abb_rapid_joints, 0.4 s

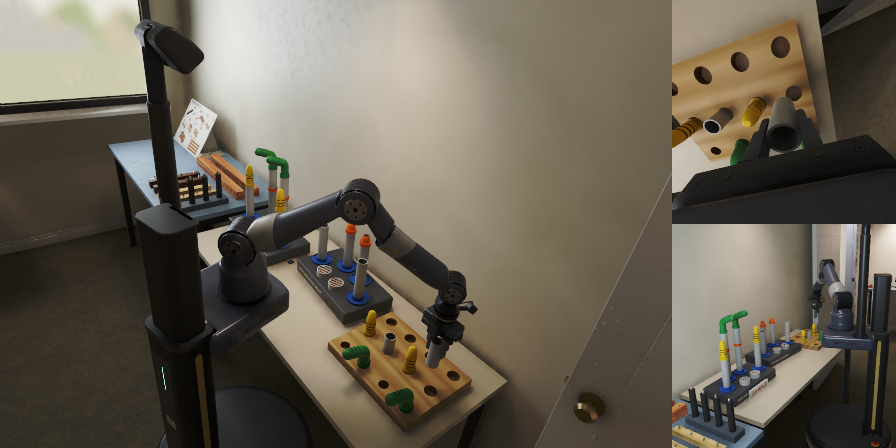R joints 64 64 57 0 59 -49, 315 -530 182, 0 0 -100, -26 -97 0, 37. Torso joints 585. Base. Camera -616 -821 1085, 70 52 -49, 63 -77 8
MoveAbsJ [64.2,64.2,56.8,-0.4,58.9,-49.1], vmax, fine, tool0;
g_MoveTo 37.0;
Set_torso [584.7];
Set_base [0.0,0.0,0.0];

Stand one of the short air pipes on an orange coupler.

MoveAbsJ [56.9,53.2,68.5,-0.1,58.6,-41.0], vmax, fine, tool0;
g_MoveTo 27.3;
Set_base [0.1,0.1,0.0];
